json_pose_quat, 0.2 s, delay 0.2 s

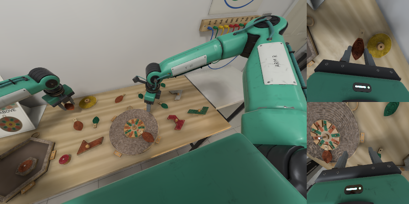R 491 -132 889, 4 9 -99, 84 -54 -1, 66. L 641 314 886, 18 16 -97, 67 -74 0, 39. Base. Camera 129 -25 1342, 62 -22 -75, -33 -94 0
{"right": {"position": [0.491, -0.132, 0.889], "rotation": [0.029, -0.878, -0.477, -0.041], "gripper": 0.066}, "left": {"position": [0.641, 0.314, 0.886], "rotation": [0.044, -0.926, -0.359, -0.113], "gripper": 0.039}, "base": [0.000, 0.000, 0.000]}

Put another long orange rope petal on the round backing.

{"right": {"position": [0.604, -0.179, 0.888], "rotation": [0.057, -0.808, -0.583, -0.070]}, "left": {"position": [0.602, 0.207, 0.886], "rotation": [0.084, -0.720, -0.683, -0.089], "gripper": 0.037}, "base": [0.000, 0.000, -0.001]}
